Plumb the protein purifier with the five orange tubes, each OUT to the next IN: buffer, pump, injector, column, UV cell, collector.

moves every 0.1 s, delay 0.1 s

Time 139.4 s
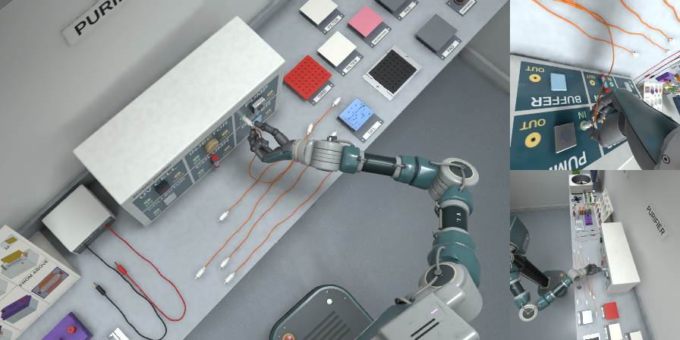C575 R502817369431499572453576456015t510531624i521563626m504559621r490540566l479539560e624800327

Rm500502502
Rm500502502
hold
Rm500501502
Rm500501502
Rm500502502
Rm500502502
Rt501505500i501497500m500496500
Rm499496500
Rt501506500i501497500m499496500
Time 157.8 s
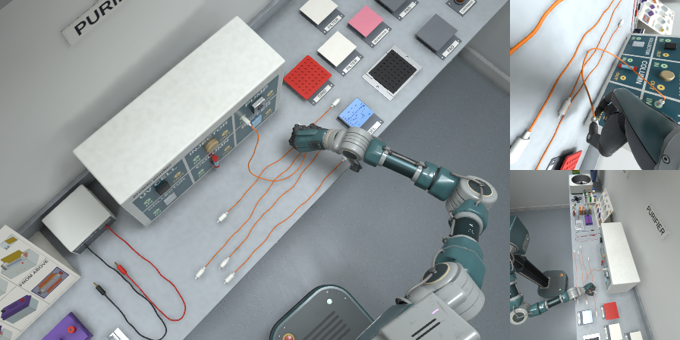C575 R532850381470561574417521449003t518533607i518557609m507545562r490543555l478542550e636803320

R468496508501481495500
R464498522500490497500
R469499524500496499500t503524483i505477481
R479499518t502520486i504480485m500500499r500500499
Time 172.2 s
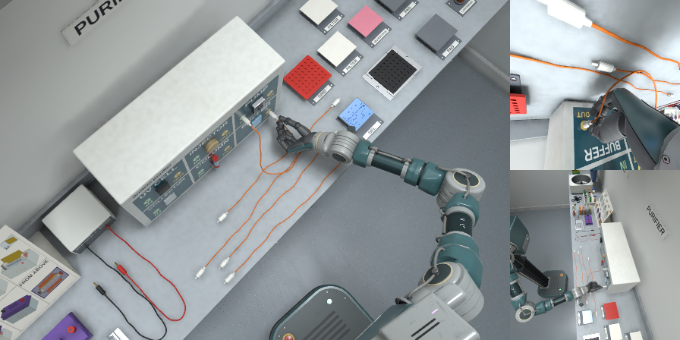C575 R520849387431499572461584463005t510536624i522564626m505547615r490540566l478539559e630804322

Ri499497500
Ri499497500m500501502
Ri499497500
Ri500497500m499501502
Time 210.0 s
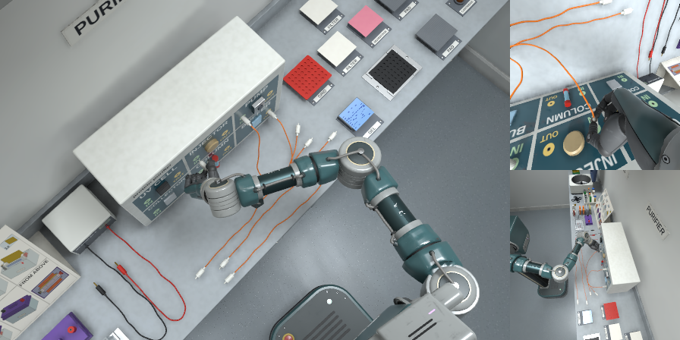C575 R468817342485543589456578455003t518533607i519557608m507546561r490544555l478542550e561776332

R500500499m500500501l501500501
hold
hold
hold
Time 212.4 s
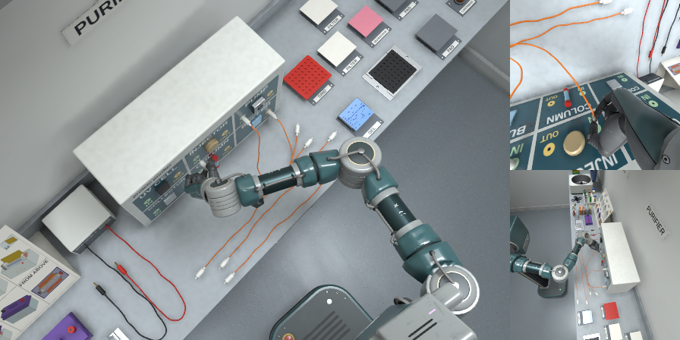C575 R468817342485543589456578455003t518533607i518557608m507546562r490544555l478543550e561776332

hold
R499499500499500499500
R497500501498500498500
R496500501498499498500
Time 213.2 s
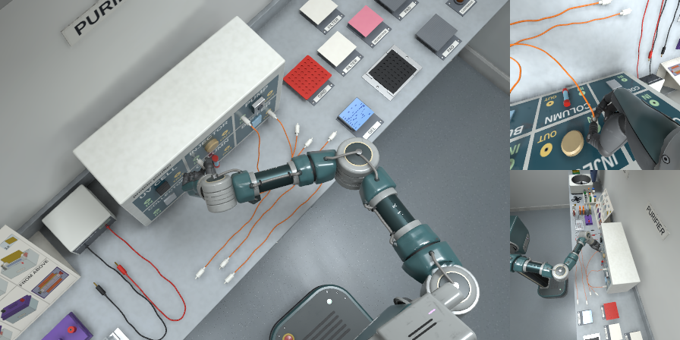C575 R466818344485546587459577452003t518533607i518557608m507546562r490544555l478543550e559775331

R498499501
Rt499514492i503485489r500499501
Rt500517491i504483488
Rt501519489i504481486l500499500
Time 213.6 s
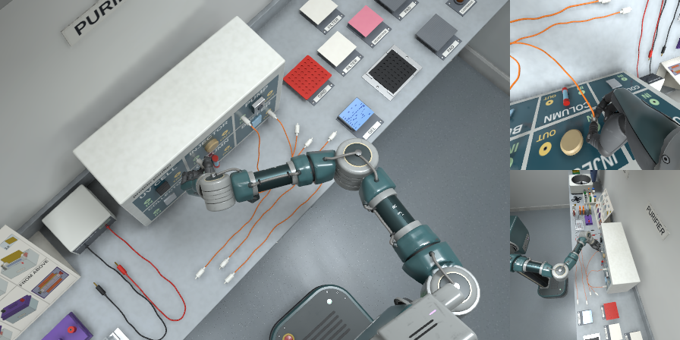C575 R466817344485546587459577452003t518533607i519557608m507546562r490543556l478543550e559775331

Rt502522487i505479484
Rt502524484i505477481
Rt503525483i506476480
hold
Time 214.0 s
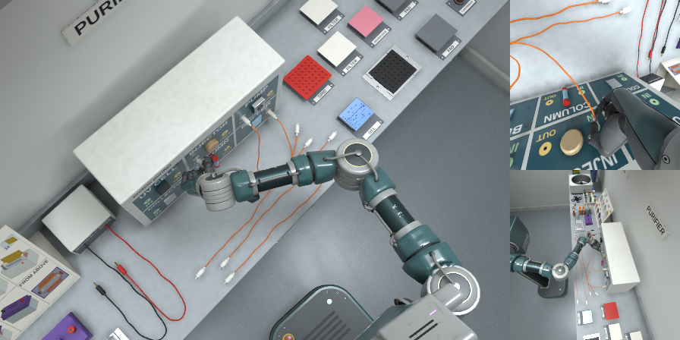C575 R466817344485546587459577452003t517533607i519557608m507546562r490543556l478542551e559775331

hold
hold
hold
hold
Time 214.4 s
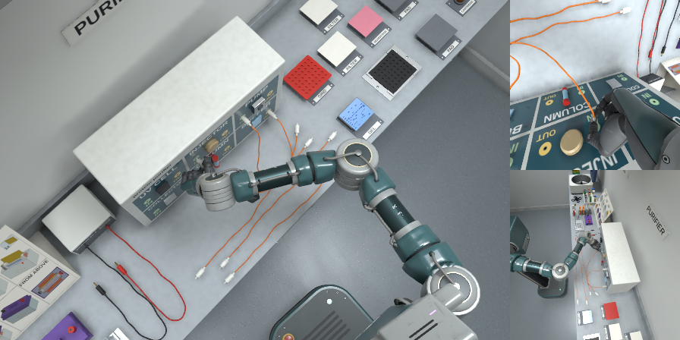C575 R465817344485546587459577452003t518533607i519557608m507546562r490543556l478542550e559775331

hold
hold
hold
hold
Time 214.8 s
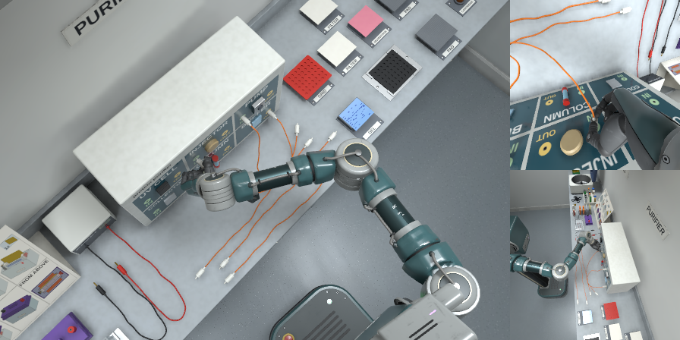C575 R465817344485546587459577452003t518533607i519557608m507546562r490543556l478542550e559775331

hold
hold
R495499506
R492499511
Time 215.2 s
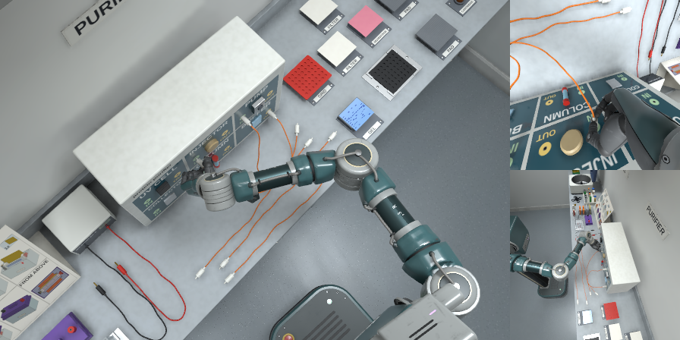C575 R465817344485546587459577452003t518533607i519557608m507546562r490543556l478542550e559775331

R493499510
R495500508500501500500
R497500506
hold
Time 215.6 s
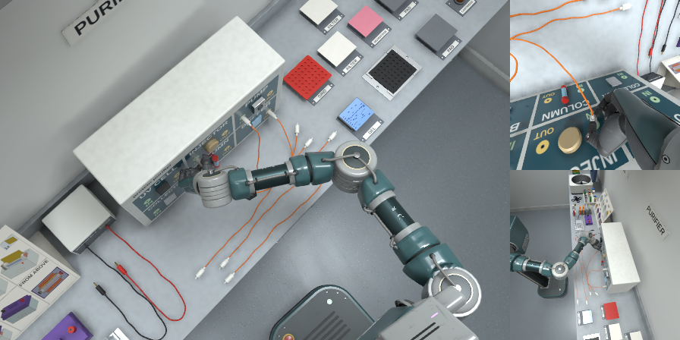C575 R464817346485547587459577452003t521534607i519557607m507546562r490543556l478542550e557775330

hold
R500499502t498525483i505476482
R501499500
R501499499
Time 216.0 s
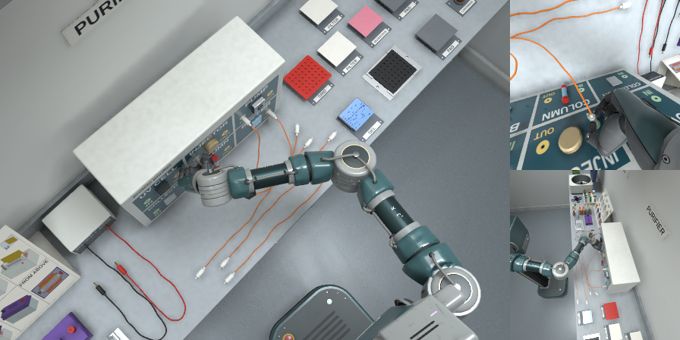C575 R464817346485547587459577452003t520534607i519557608m507546562r490543556l478542550e557775330

hold
hold
hold
hold
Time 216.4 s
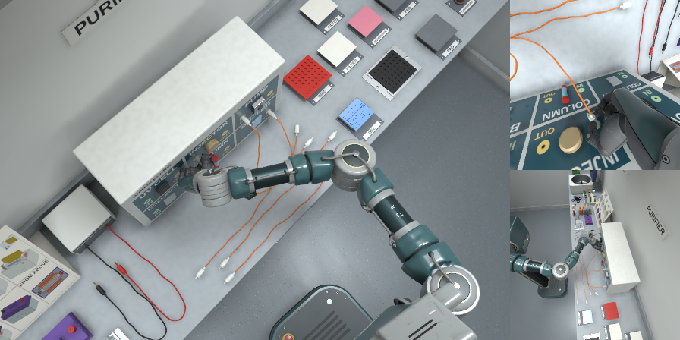C575 R464817346485546587458577452003t519534607i519557608m507546562r490543556l478542550e557775330

hold
hold
R499499500
R498499499
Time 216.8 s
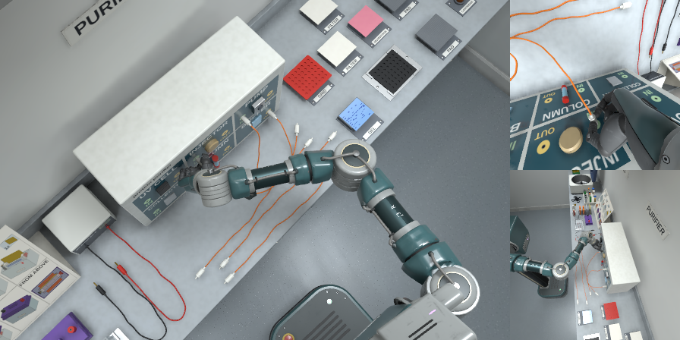C575 R464817346486546587458577452003t519534607i519557608m507546562r490543556l478542550e557775330

R497499499
hold
hold
hold
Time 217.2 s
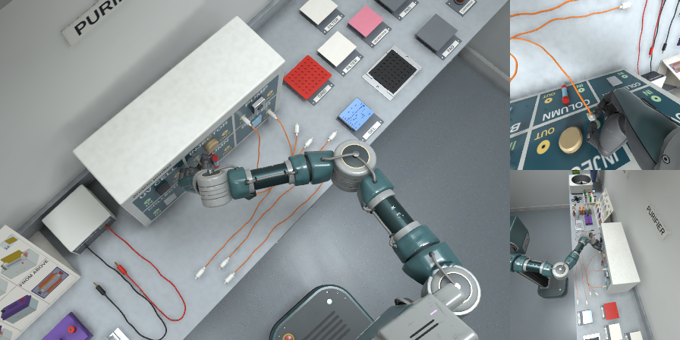C575 R464817346486546587458577452003t519534607i519557608m507546562r490543556l478542550e557775330

hold
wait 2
R499500499t499514492i502486492
R500500498t499500500i500499500
R501500498t500499500i500501500
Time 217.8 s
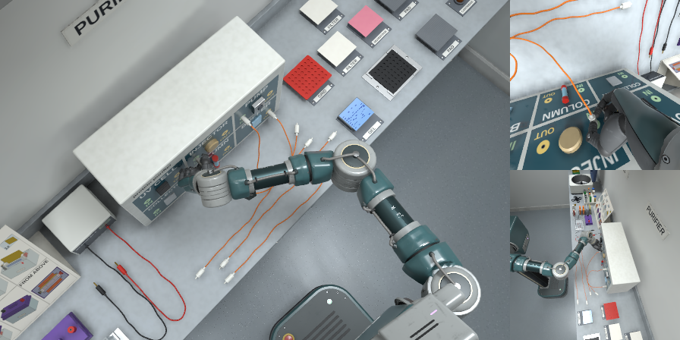C575 R464817346486546587458577452003t519534607i520557609m507546562r490543556l478542550e557775330

Rt500498500i499502500
R503499497t500497500i499503500e501498501
R505499495501499500500t500497500i499503500e505497503
R508500493504493504500t499495499i499506499m500499504r500498503l501499503
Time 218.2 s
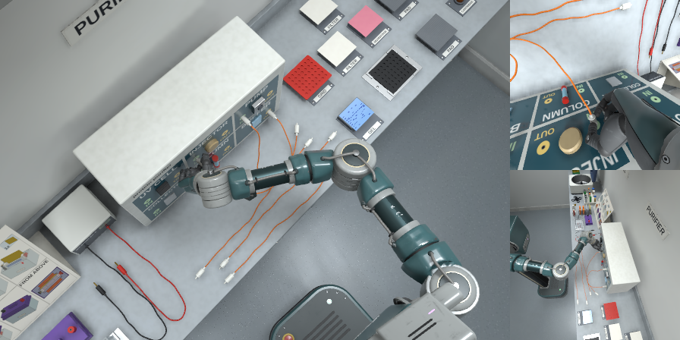C575 R465817345485546588459578452008t519530607i518560609m507546562r490543556l478542550e558774331

R511501491508487508500t499498499m500499506r500497504
R513501490512483511500r500498506l501498506
R513500490514480513500t500501500i500501500m500500506r500500504l500499503
R513501489514478514500t500501500m500500505r500500503
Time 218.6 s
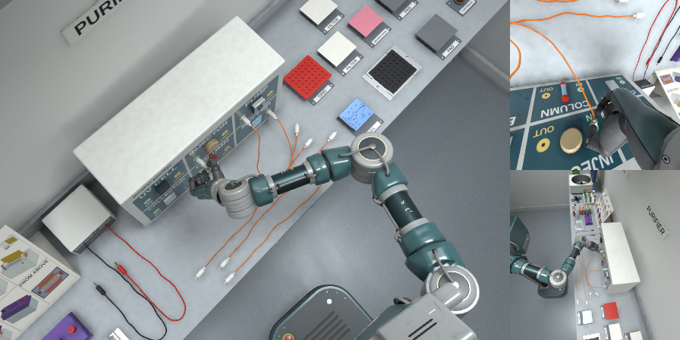C575 R469817342458527587458578455011t518528606i518565608m507544569r490540562l478539556e573778336

R512501490514478514500m500499505r500500502l500500502
R509501491513480512500r500500502l500500503
R507501493511484510500r500500502l501500502
R503500496506491506500m500500501r500500502l501500502
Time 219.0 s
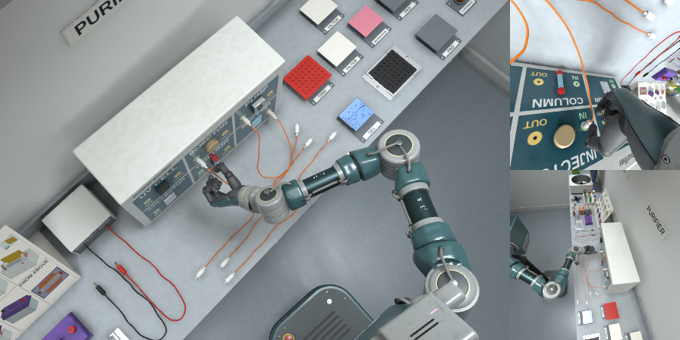C575 R472816338434504575456579457010t518529606i518565608m507543573r490540564l478539558e586781339

hold
R499500498501499500500
hold
hold
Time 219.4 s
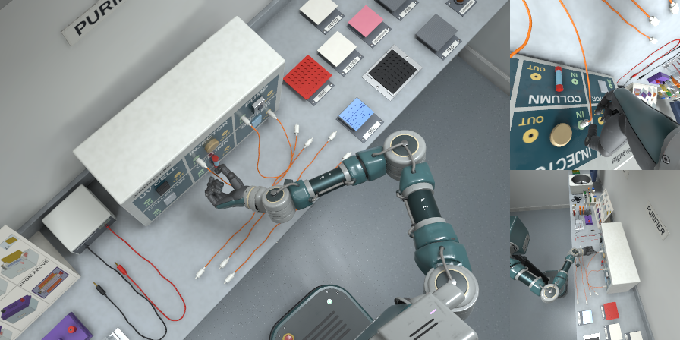C575 R472816338430499571456579457010t518529606i518565608m507544574r490540566l479539559e590783339

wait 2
R500500500
hold
R500499500
hold
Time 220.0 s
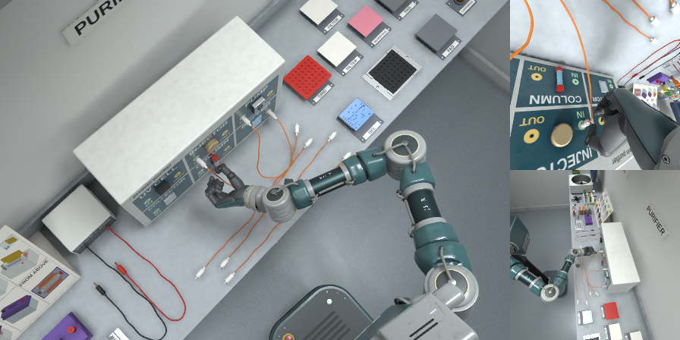C575 R472816338430499571456579457010t518529606i518565608m507544574r490540566l479539559e590783339

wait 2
Rt498504504i502497501m499498501
Rm499501504
Rt498504504i501497501m499501504
Rt498503504i501497501m500501504
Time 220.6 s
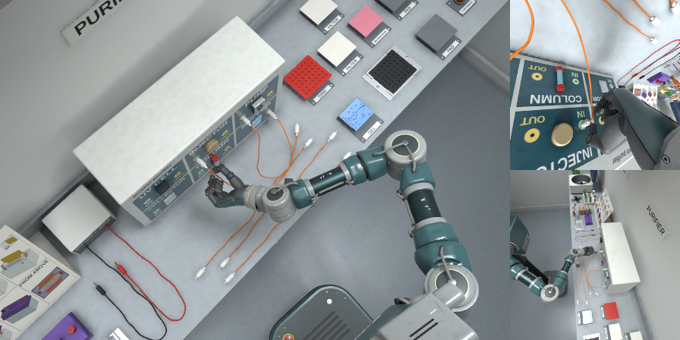C575 R472816338430499571456579457005t516532610i520562609m506544577r490540566l479539559e590783339

Rt499501503i501497501m500502504
Rt498500503i501497501m500502504
Rt498499503i501497501m500502504
Rt498499503i500497501m500502504
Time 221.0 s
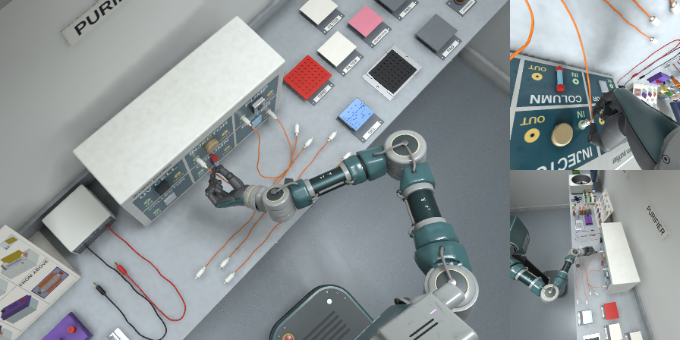C575 R472816338430499571456579457004t514533614i521559610m506545582r490540566l479539559e590783339

Rt498499503i500497501m500502504
Rt499498503i500497501m500501504
Rt499498502
Rt499498502i500499501m500500503
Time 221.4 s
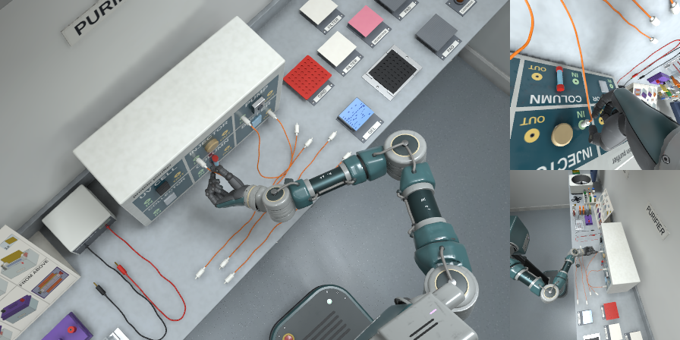C575 R472816338430499571456579457005t512531618i521555612m506547587r490540566l479539559e590783339

Ri500500502
Rt499499502i500501502m500500502
Rt499499502m500500502
R500500499t499499501i500502502m500500502
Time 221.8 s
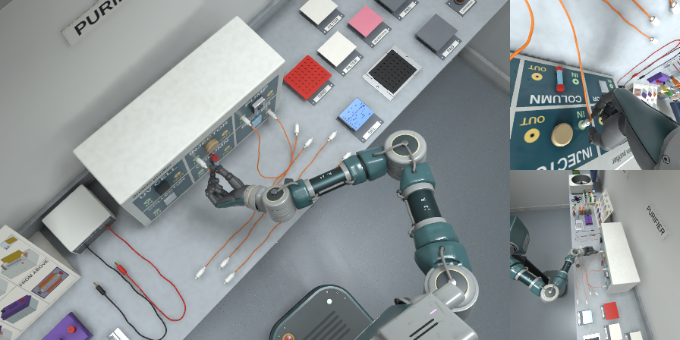C575 R472816338430499571456579457007t511529620i521556614m506547590r490540566l479539559e590783339

Rt499498501m500500502
R500500500t499497502m500500502
Rt499496502i500502501m500500502
Rt499496502i500502502m500500502
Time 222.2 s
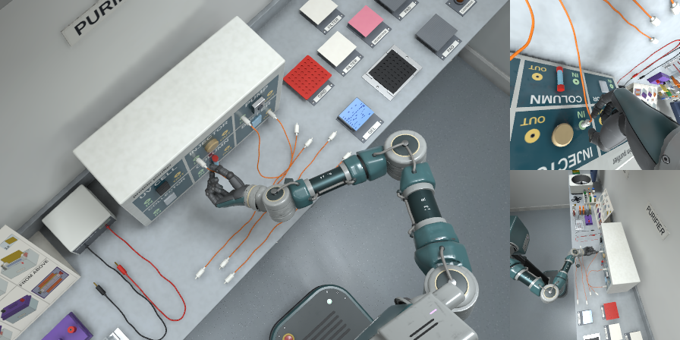C575 R472816338430499571456579457011t509526623i521557615m506547592r490540566l479539559e591783339

R500500499m500500502
Rm500500502
R499500500i500501501m500500502
Ri500501501m500500502
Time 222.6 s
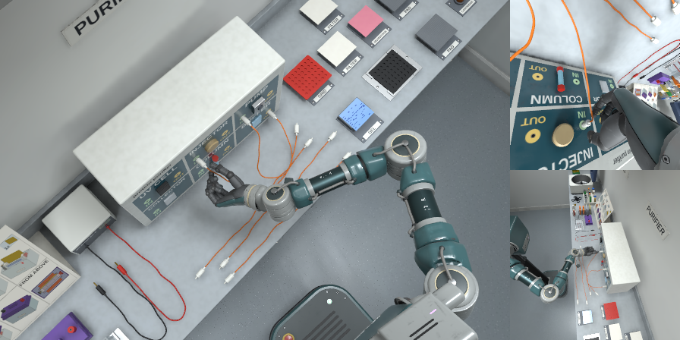C575 R472817339430499571456579457015t509523624i521559617m506547595r490540566l479539559e591783339

R500500499i500501501m500500502
Ri500501501m500500502
R500500499i500501501m500500502
Ri500501501m500500502
R499500499i500501501m500500502
R500500499i500501501m500500502
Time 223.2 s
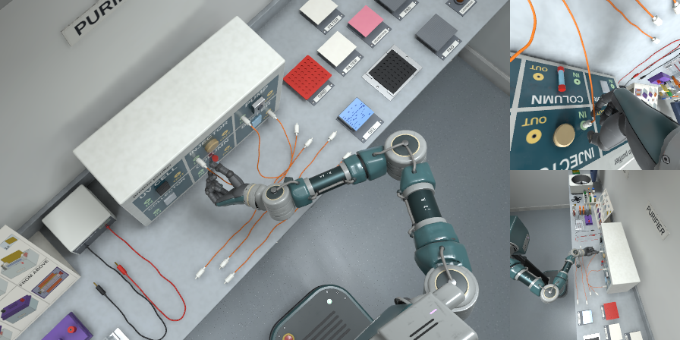C575 R472817339430499571456579457016t509523624i521562619m506547599r490540566l479539559e591783339

R500500499i500502501m500500502
R500500499i500502501m500500502
Rm500500502
R500500499i500501501m500500502
Ri500501501m500500502
Ri500501501m500501502
Ri500501501m500501502
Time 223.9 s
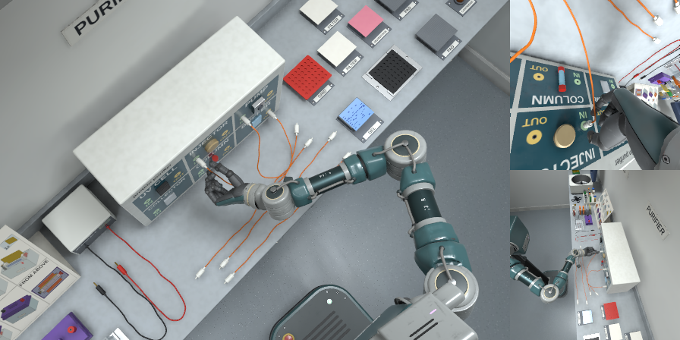C575 R472817340430499571456579457017t509523624i521565622m505547603r490540566l479539559e591783339

Ri500501501m500501502
Ri500502501m500500502
Ri500502501m500500502
Ri500502501m500500502
Rm500501502
Ri500502501m500501502
Rm500501502
Rt500502500i500498501m500498501
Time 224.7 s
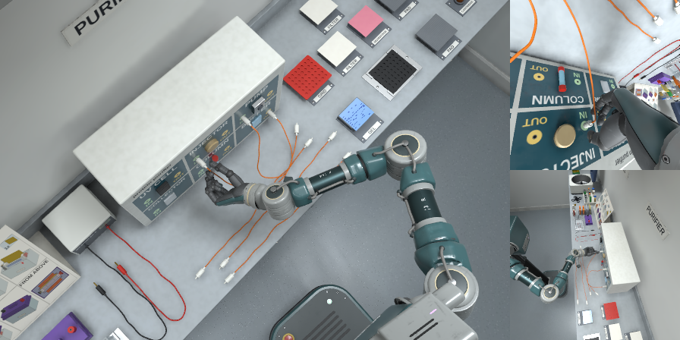C575 R472817340430499571456579457020t509524624i521569624m505549609r490540566l479539559e591783339

Rt499504501i501497500m500496500
Rt500504501i501497500m500496500
Rt500505501i501497500
Rt501508500i500497500m500499501
Rt502509499i500497500m500500502
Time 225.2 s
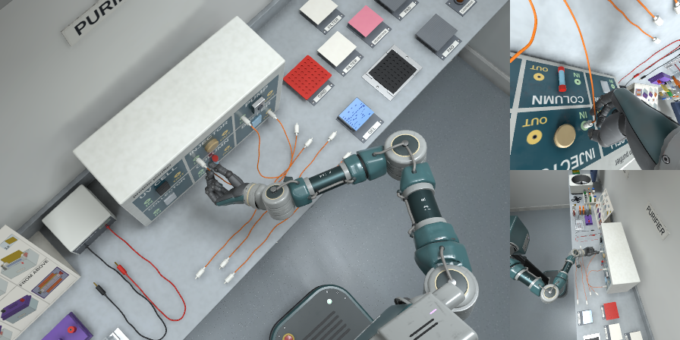C575 R472817340430499571456579457010t509530625i522565625m505545610r490540566l479539559e591783339

Rt502509499i500497500
Ri500497500m500501502
Ri500497500m500501502
Ri499497500m500500502
Ri499497500m500500502
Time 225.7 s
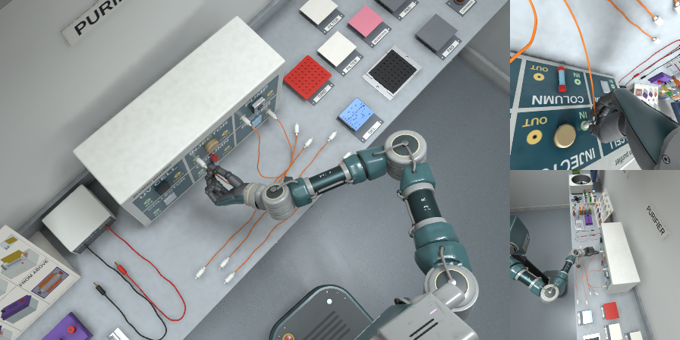C575 R472817340430499571456579457002t510536624i522560625m505546613r490540566l479539559e591783339

Ri499497500
Ri500497500m500501502
Ri500497500
Ri500497500m500501502
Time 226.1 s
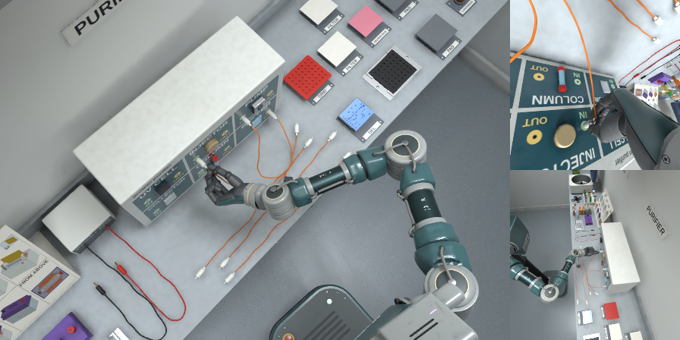C575 R472817340430499571456579457001t510536624i521557625m505547615r490540566l479539559e591783339

R499499499i500497500
Ri500497500m500500502
Ri500499500m499500502
Ri500501501m499501502
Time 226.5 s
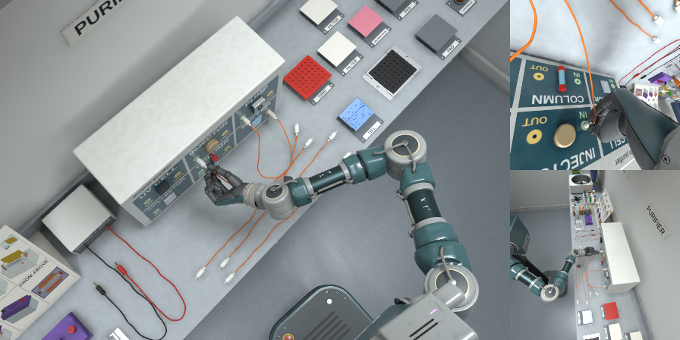C575 R472817340430499571456579457000t511537624i521553625m505548617r490540566l479539559e590783339

R499500499m500501502
Rm500501502
Rm500501502
R500499499m500502502
Rm500502502
R499500500m500502502
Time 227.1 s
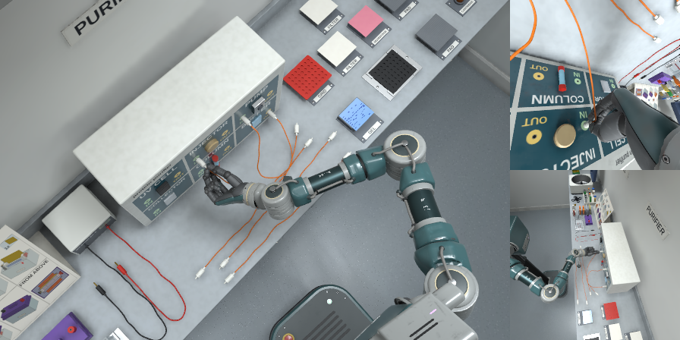C575 R471817340430499571456579457000t511538624i521555626m504550621r490540566l479539559e590783339

hold
Rm500502502
hold
Rm500502502
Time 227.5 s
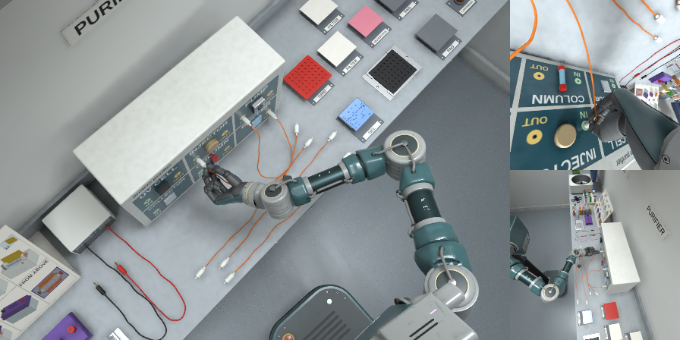C575 R471817340430499571456579457000t511539624i521555626m504552623r490540566l479539559e590783339

hold
Rm500501502
Rm500501501
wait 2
R498499500
R497499501
R496499501
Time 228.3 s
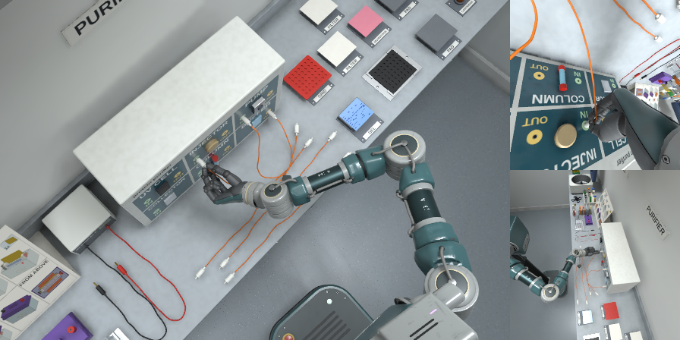C575 R471817341430499571456579457000t511539624i521555626m504553624r490540566l479539559e590783339

R496498501m499502502
R495498502t501500500m499502502
R494498504500501500500t502500500
Rt503501500m499504502
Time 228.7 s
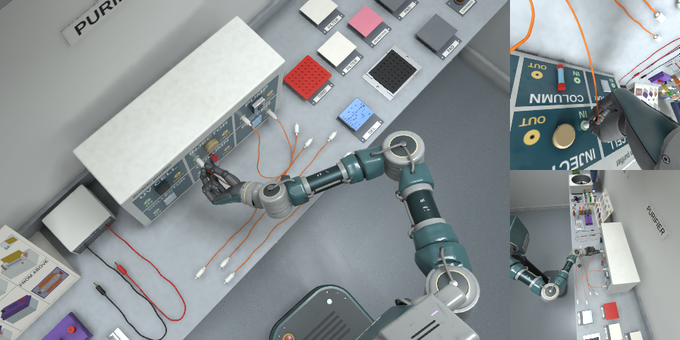C575 R470817340430500571456579457001t511538624i521555626m504552623r490540566l479539559e588783339

Rt504502500m499505503
Rt504503500m500507503
Rt504504500
hold
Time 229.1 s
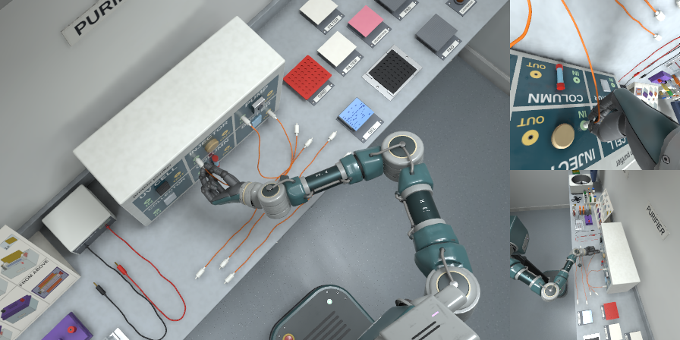C575 R469817340430500571456579457000t514539624i521555626m504553623r490540566l479539559e588783339

hold
hold
R497499506
R496500508
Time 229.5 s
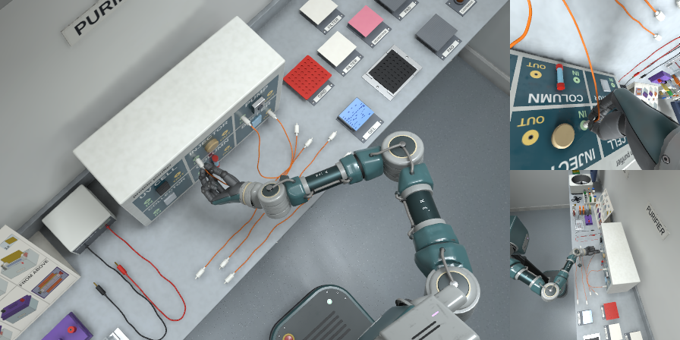C575 R469817340430500571456579457000t514540624i521555626m504554623r490540566l479539559e588783339

R495501509
R493501510t501497500i500499499m500498501
R492500511t501495500m500496500
R492500512m500496500
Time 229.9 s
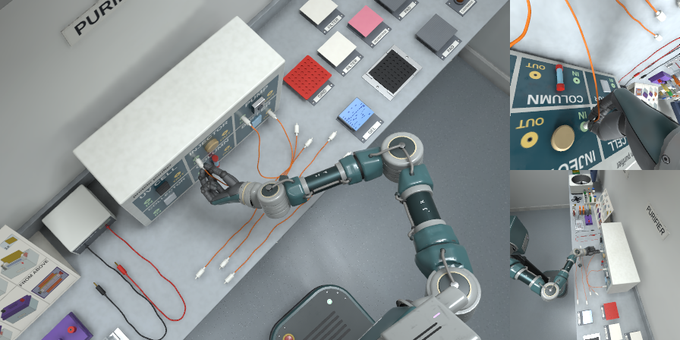C575 R469818340430500571456578456000t514538624i521554625m504551622r490540566l479539559e587783338

Rt501496499m500497500
Rt501499500m500501502
Rm500506504
R493500507
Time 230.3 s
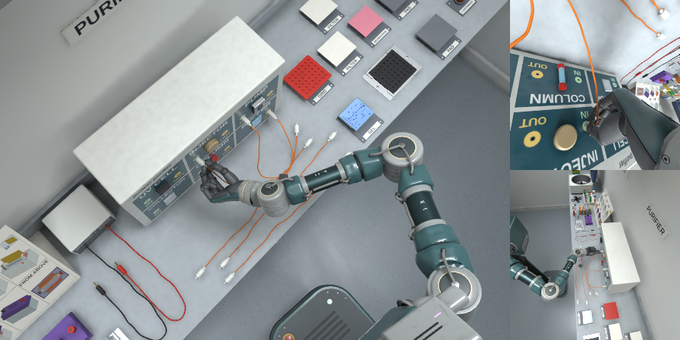C575 R469818342430499572455579457001t516533624i521554625m505545619r490540566l479539559e587783338

hold
hold
hold
hold
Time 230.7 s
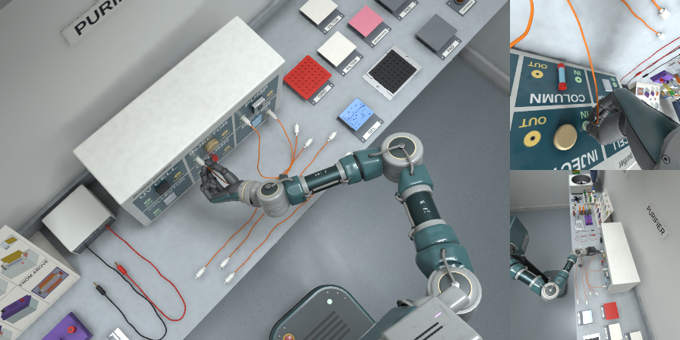C575 R469818342430499572455579457001t516534624i521554625m505546619r490540566l479539559e587783338

hold
hold
hold
hold
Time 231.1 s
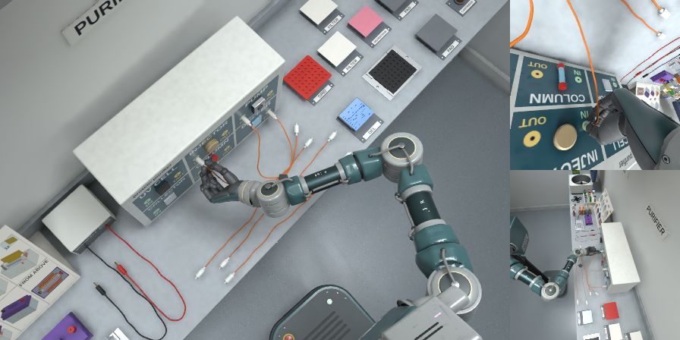C575 R469818341430499572455579457001t516534624i521554625m505546619r490540566l479539559e587783338

hold
hold
hold
R492501507
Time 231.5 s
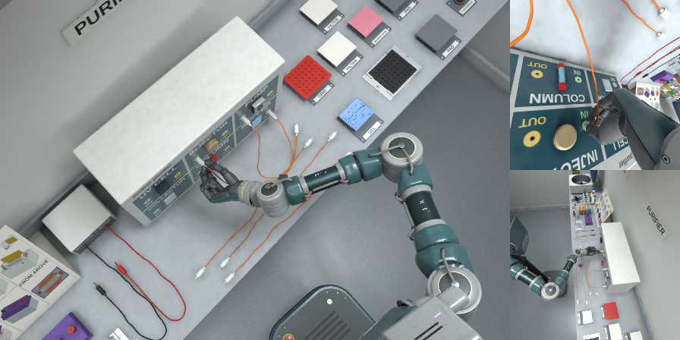C575 R469818341430499572455579457001t516534624i521554625m505546619r490540566l479539559e587783338

R491501507
R490501507
R490501507
hold
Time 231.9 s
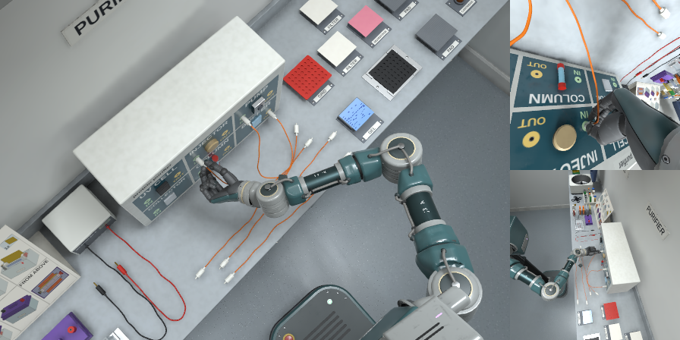C575 R468818342430499572455579457003t517532625i521554625m505546619r490540566l479539559e586784338

Rm499507504
Rt500503499m499506504
Rt500502499
Rt500501500m499506504
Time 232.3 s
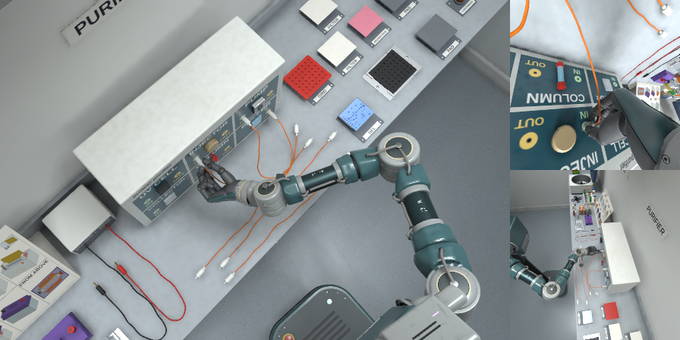C575 R467818342430499572455578457004t517530625i521554625m505545617r490540566l479539559e586783338

hold
Rt500501500m500506504
hold
hold
R504499496t498474499i497522499m501495477
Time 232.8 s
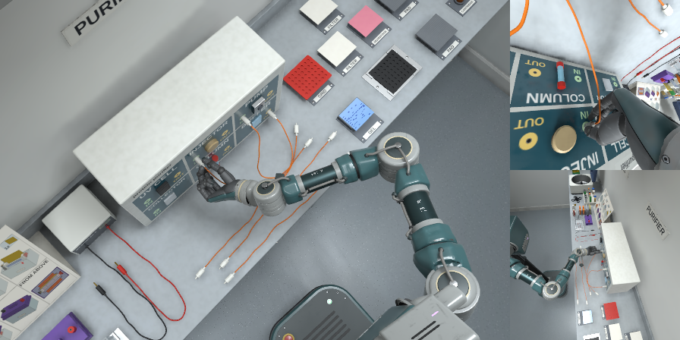C575 R466818342430500571455579457005t517529625i521554625m505545615r490540566l479539559e586783338

R512497486i495526485m501499459
R521494469i495520483
R530489459498502501500i497506486
R542489469492509505500i500495495
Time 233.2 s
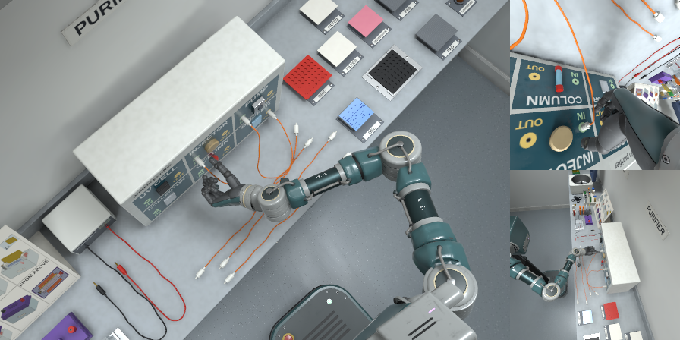C575 R473817334430500572455578457041t515504625i516577610m506543576r490540566l479539559e591785338

R552493487486515509500t499500500
R555498508483519511500t500507498i500499499m500500499e549508496
R552501522482520512500t500503496i500498500m501500500
R547505530481521512500t500506491i500496500
